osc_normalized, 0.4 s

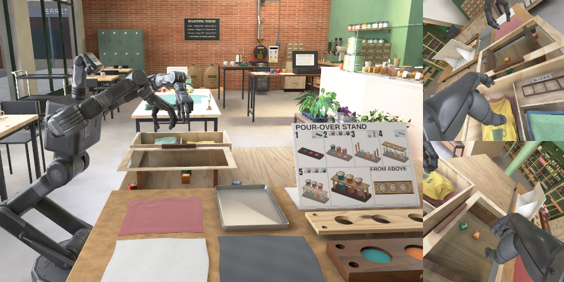R 534 -224 1053, 0 1 -100, 98 21 0, 36, tips 15 21 124, 21 72 125, 4 72 125, -13 73 122, -28 75 109. L 550 95 1022, 2 -3 -100, -48 87 -3, 81, tips 16 -1 125, 24 -97 125, 6 -98 125, -10 -40 66, -21 -39 59. Base. Camera 899 -1699 1391, -11 96 -26, 99 11 0

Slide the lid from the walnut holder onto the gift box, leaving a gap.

[0.000, 0.000, 0.000, 0.000, 0.000, 0.000, 0.24, 0.000, 0.000, 0.000, 0.000, 0.000, 0.000, 0.000, 0.000, 0.000, 0.000, 0.000, 0.000, 0.000, 0.000, 0.000, 0.014, -0.351, -0.056, 0.017, 0.006, -0.185, -0.02, -0.002, -0.076, 0.000, -0.001, 0.090, 0.000, 0.000, 0.090, 0.000, 0.000, 0.000, 0.000, 0.000, 0.000, 0.000, 0.000, 0.000, 0.000]
